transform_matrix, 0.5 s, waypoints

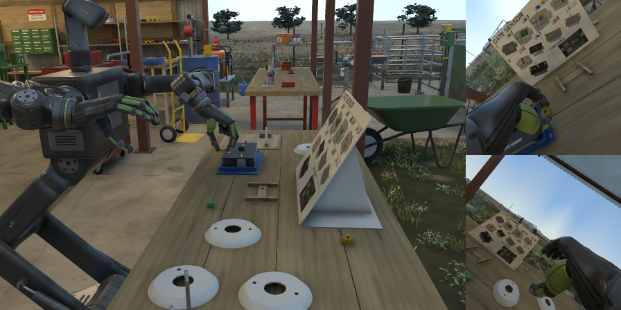R 330 -401 244, 67 19 -71, 69 18 70, 70, tips 15 5 125, 21 89 126, 4 89 125, -12 90 122, -27 91 108. L 449 -7 103, 6 -2 -100, -100 0 -6, 19, tips 15 -29 124, 24 -64 125, 6 -63 125, -10 -42 56, -22 -42 51. Base. Camera 635 -1264 460, -12 95 -29, 99 12 -3
right matrix: -0.264 0.690 0.673 0.330 0.964 0.184 0.190 -0.401 0.007 0.700 -0.714 0.244; gripper: 0.070; thumb: 0.015 0.005 0.125; index: 0.021 0.089 0.126; middle: 0.004 0.089 0.125; ring: -0.012 0.090 0.122; little: -0.027 0.091 0.108
left matrix: -0.005 -0.998 0.056 0.449 -1.000 0.004 -0.020 -0.007 0.019 -0.056 -0.998 0.103; gripper: 0.019; thumb: 0.015 -0.029 0.124; index: 0.024 -0.064 0.125; middle: 0.006 -0.063 0.125; ring: -0.010 -0.042 0.056; little: -0.022 -0.042 0.051
base: 0.000 0.000 0.000

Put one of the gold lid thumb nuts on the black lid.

right matrix: -0.264 0.690 0.673 0.330 0.964 0.185 0.188 -0.400 0.005 0.699 -0.715 0.245; gripper: 0.069; thumb: 0.015 0.005 0.124; little: -0.028 0.092 0.108
left matrix: -0.005 -0.998 0.055 0.492 -1.000 0.004 -0.020 0.077 0.020 -0.055 -0.998 0.100; gripper: 0.004; thumb: 0.016 -0.042 0.121; index: 0.023 -0.059 0.124; middle: 0.006 -0.057 0.123; ring: -0.010 -0.043 0.056
